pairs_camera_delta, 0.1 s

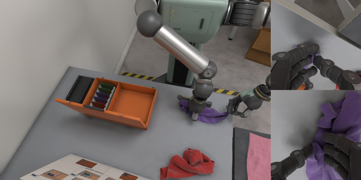R 299 122 940, 10 56 82, 29 -81 51, 19, tips 0 -16 142, 23 20 146, 0 20 145, -23 20 145. L 465 103 874, -33 58 74, 19 81 -55, 0, tips 0 5 142, 23 -4 144, 0 -11 147, -23 -3 144. Base. Camera 896, -9 -55 -83

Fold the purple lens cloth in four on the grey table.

R: position x=+0 y=+0 z=+0 grip=-9 thumb thumb_x=+0 thumb_y=+5 thumb_z=-1 index index_x=+0 index_y=-4 index_z=-1 middle middle_x=+0 middle_y=-4 middle_z=-1 ring ring_x=+0 ring_y=-4 ring_z=-1 | L: rotation rx=+0.0 ry=+0.1 rz=+0.0 thumb thumb_x=+0 thumb_y=-5 thumb_z=-2 index index_x=+0 index_y=+0 index_z=+0 middle middle_x=+0 middle_y=+9 middle_z=-3 ring ring_x=+0 ring_y=-1 ring_z=+0 | base forward=+0 left=+0 turn_left=+0.0
